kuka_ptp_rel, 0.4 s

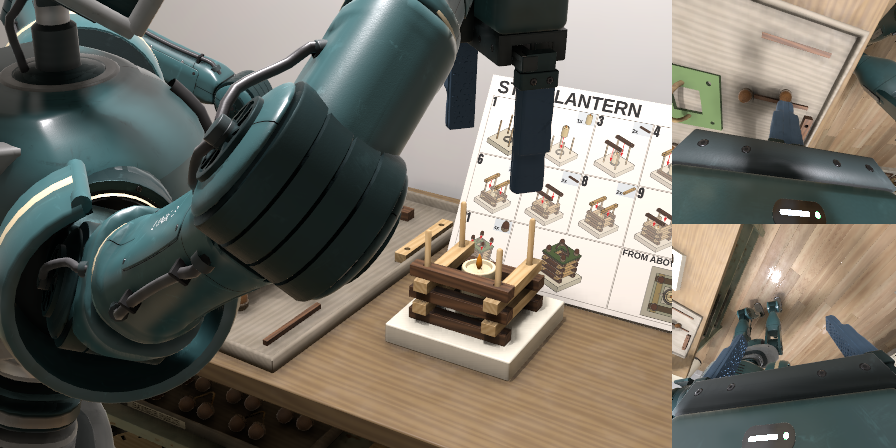R joints 158 55 -114 102 -45 115 -130, 312 -279 507, 0 0 -100, 0 -100 0, 110. L joints 62 100 -84 135 77 -72 -12, 256 383 108, -1 1 -100, -76 -65 0, 0. Torso joints 443. Base. Camera 17 -953 799, 23 87 -44, 96 -26 -1

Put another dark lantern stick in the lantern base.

L: PTP_REL {A1 -4.57, A2 14.74, A3 -13.18, A4 1.96, A5 -7.63, A6 15.71, A7 -10.50}
